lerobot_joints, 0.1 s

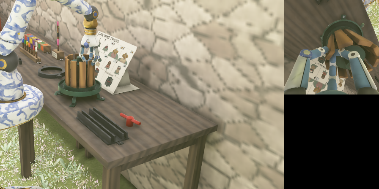R joints 35 17 41 106 -12 61 -99, 478 -4 217, 1 2 -100, -32 95 1, 11, tips 0 -18 146, 7 8 143, -8 8 143. Torso joints 538. Base. Camera -359 -1486 764, 58 72 -39, 80 -60 8
{"j1.pos": 35.3, "j2.pos": 17.4, "j3.pos": 40.6, "j4.pos": 105.7, "j5.pos": -11.7, "j6.pos": 60.9, "j7.pos": -98.9, "grip.pos": 7, "thumb_x.pos": 0.0, "thumb_y.pos": -18.0, "thumb_z.pos": 145.5, "index_x.pos": 6.7, "index_y.pos": 8.4, "index_z.pos": 143.0, "middle_x.pos": -7.6, "middle_y.pos": 8.2, "middle_z.pos": 143.0, "t1.pos": 537.6, "forward.pos": 0.0, "left.pos": 0.0, "turn_left.pos": 0.0}

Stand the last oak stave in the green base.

{"j1.pos": 35.5, "j2.pos": 16.0, "j3.pos": 41.1, "j4.pos": 103.8, "j5.pos": -10.5, "j6.pos": 63.8, "j7.pos": -99.6, "grip.pos": 14, "thumb_x.pos": 0.0, "thumb_y.pos": -23.0, "thumb_z.pos": 145.5, "index_x.pos": 13.7, "index_y.pos": 11.4, "index_z.pos": 144.0, "middle_x.pos": -14.6, "middle_y.pos": 11.2, "middle_z.pos": 144.0, "t1.pos": 537.6, "forward.pos": -0.1, "left.pos": -0.1, "turn_left.pos": 0.0}
